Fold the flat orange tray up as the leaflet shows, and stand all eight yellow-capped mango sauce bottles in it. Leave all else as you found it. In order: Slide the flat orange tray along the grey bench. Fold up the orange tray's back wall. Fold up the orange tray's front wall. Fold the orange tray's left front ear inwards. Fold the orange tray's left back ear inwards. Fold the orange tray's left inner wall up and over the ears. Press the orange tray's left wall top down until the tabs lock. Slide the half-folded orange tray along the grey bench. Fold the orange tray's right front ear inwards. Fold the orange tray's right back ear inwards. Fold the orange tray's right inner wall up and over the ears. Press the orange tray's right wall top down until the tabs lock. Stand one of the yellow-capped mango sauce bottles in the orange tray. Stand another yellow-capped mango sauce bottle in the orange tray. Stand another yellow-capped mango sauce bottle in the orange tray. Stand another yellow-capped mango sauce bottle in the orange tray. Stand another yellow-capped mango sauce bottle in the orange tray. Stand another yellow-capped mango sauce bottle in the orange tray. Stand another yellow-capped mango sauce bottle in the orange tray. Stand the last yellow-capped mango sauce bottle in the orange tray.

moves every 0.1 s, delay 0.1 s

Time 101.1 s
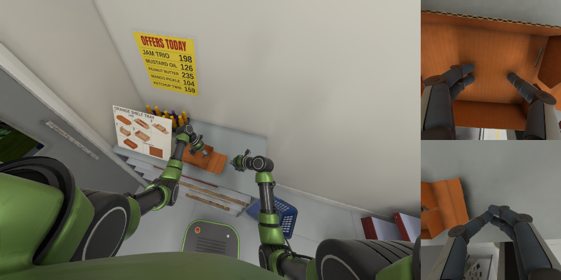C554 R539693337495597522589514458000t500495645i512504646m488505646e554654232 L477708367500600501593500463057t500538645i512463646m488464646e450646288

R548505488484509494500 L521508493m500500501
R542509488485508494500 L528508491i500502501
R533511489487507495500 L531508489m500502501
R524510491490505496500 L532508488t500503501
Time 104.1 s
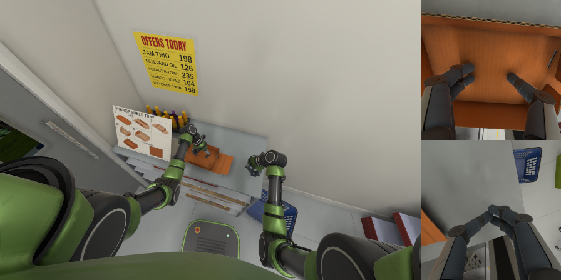C554 R560697331506600496583493445000t500495645i512504646m488505646e556654240 L482708367499600501593501463056t500537645i512463646m488463646e452646289

hold
hold
Rt500499501i500502501m500502501 L499503498t500505502i500498501m500498501
R499501501t500476507i500524506m500524506 L499495498t500506501i500498500
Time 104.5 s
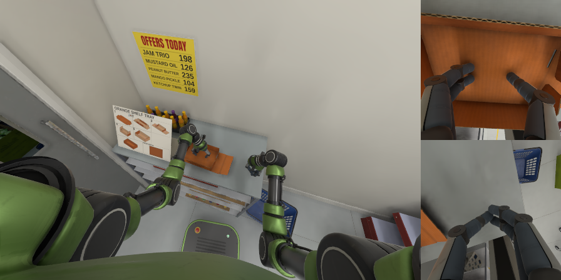C554 R560697331506600496583493445000t500495645i512504646m488505646e556654240 L482708367500600501593500463056t500537646i512463647m488463647e452646289

R495503502t500448506i500545506m500554505 L500489498t500506501i500498500m500498500
R490506503t500441502i500565499m500561500 L500484498t500505500
R483510504500499500500t500452495i500550495 L495484499t500499499m500500499
R479514505t500473493m500526493 L489489500
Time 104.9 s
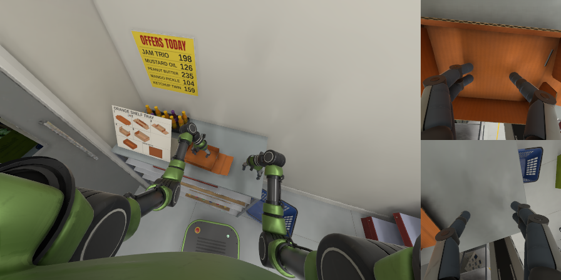C555 R558698331506600496583493445095t500444652i512555652m488557652e555654239 L481704366498600501593502463064t500542647i512461647m488461647e451646286

R478516507i500511496 L481495504500499500500t500497499
R482517507 L477500506
R487515505t500498499 L482505505500499500500
R492512503 L490509502
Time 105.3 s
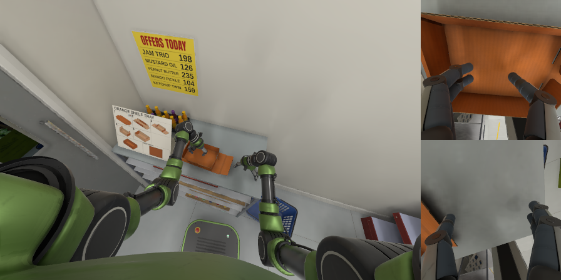C555 R552704334506600496583493445126t500426646i512573647m488574647e555654241 L475702368498600501593502464061t500540646i512461647m488462646e450646288

R496507500 L498512499
R498503499 L500514498
L501515498
L500515499
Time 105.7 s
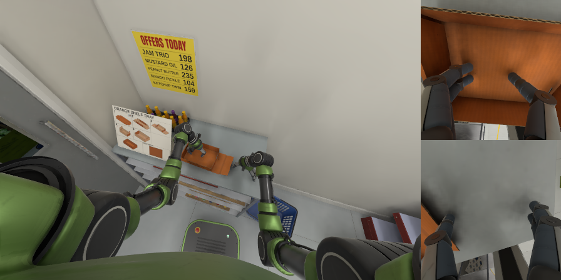C555 R550707334506600496583493445126t500425646i512574647m488574646e555654241 L474707368498600501593503464061t500539645i512461647m488462646e449646288

hold
L499511499
Lt500501501i500501500
hold
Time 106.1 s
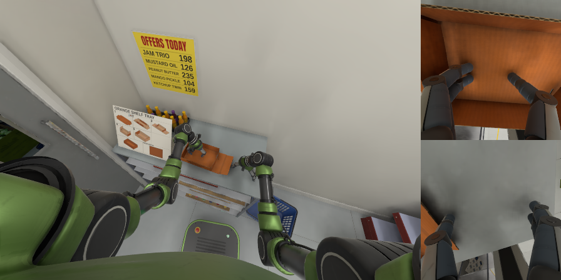C554 R550707335506600496583493445126t500425646i512574647m488574646e555654242 L474708369499600501593501464060t500539645i512461646m488462646e449646290

hold
R497500502 Lm500500501
R494499503 L500511499t500502502
R492496503
R492492503 Li500501501
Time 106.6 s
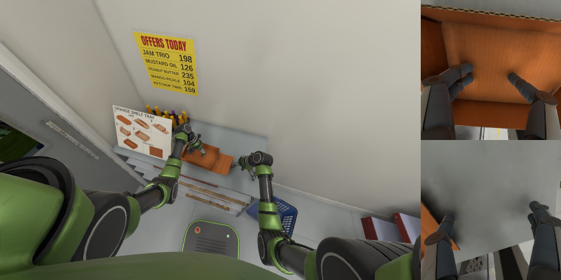C554 R549707336506600496583493445126t500425646i512574647m488574646e555654243 L474708369499600501593501464060t500539645i512461646m488462646e449646290

R493489503 L500511499
R493487504
R492487504
R491488504
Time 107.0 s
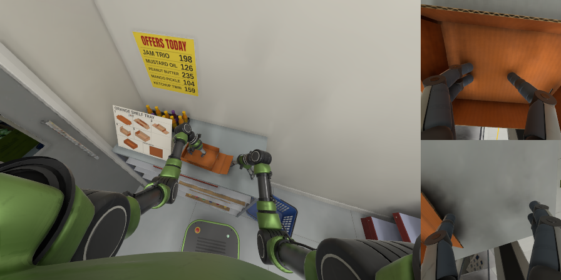C554 R547703337506600496583493445126t500426646i512574647m488574646e555654244 L474708369499600501593501464060t500538645i512461647m488461647e449646290

R490491504 Lt500504501i500502500
R489494505t500498499 Lt500504502m500501500
R489497506
R489500505
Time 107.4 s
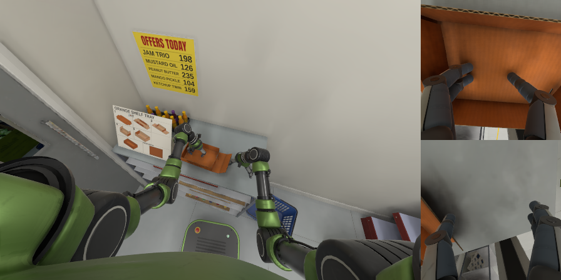C554 R543700338506600496583493445126t500426646i512574647m488574646e554654245 L474708369499600501593501464060t500538645i512461647m488461647e449646290

R493501504t500498499
R496502502 Lt500505501i500502500
hold
Rt500498499
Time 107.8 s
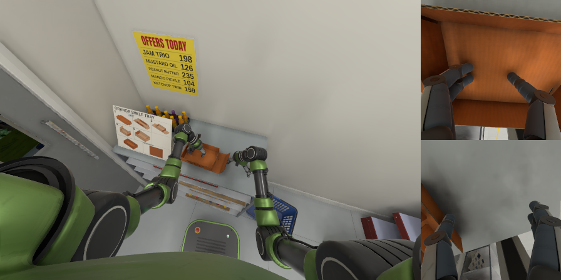C554 R541700339506600496583493445126t500425646i512574647m488574646e554653246 L474708369500600500593500464060t500538646i512461647m488462647e449646290

Rt500498499 Lt500505501
hold
Lt500505501
L500500501500500500500
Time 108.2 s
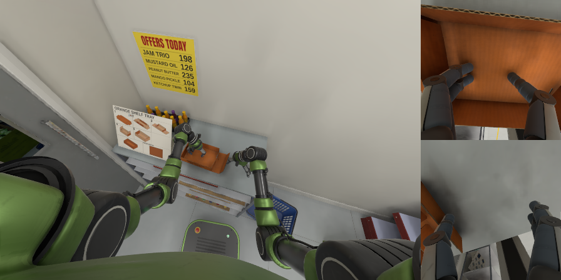C554 R540700339506600496583493445126t500425645i512574647m488574646e554653246 L474708369500600500593500464060t500539646i512462647m488462647e449646290

hold
Lt500505501
Rt500499500
Lt500501500
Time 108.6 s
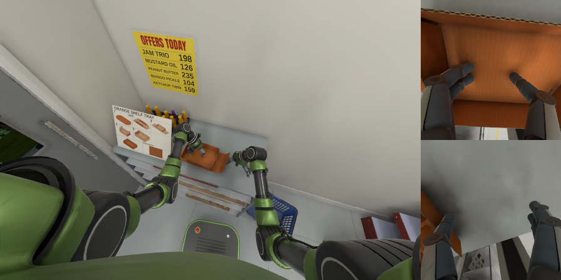C555 R540700338506600496583493445126t500424645i512574647m488574646e554653245 L474707369500600500593500464063t500542646i512463647m488462647e449645289

L500501497
L500499499500500500500t500499499i500499500
hold
Rt500501500 Lt500498499
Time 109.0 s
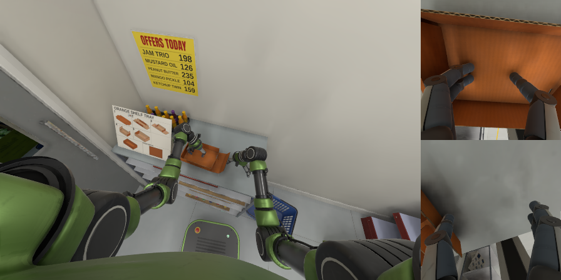C555 R540700338506600496583493445126t500424645i512574647m488574646e554653245 L474707368500600500593500464063t500542646i512463647m488462647e449646289

Li500499500
Lt500498500
R499499499t500505500i500495500m500494500 Lt500501500i500498500m500498500
R495500502 Lt500501500i500498500
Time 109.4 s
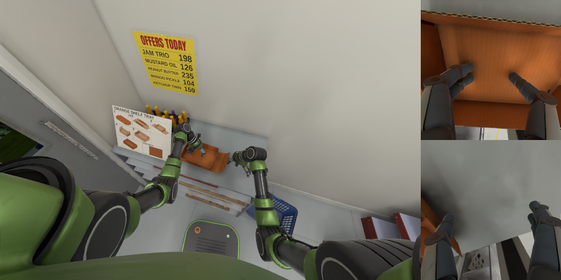C555 R540700338506600496583493445126t500425646i512574647m488574646e554653245 L474707369500600500593500464061t500540645i512462647m488462647e449645289

R491502504t500505500m500495500
R490504505501500501500t500504500i500496500m500495500
R491505504502500502500t500504500i500496500m500495500
R492506503502500503500t500504500i500496500m500495500
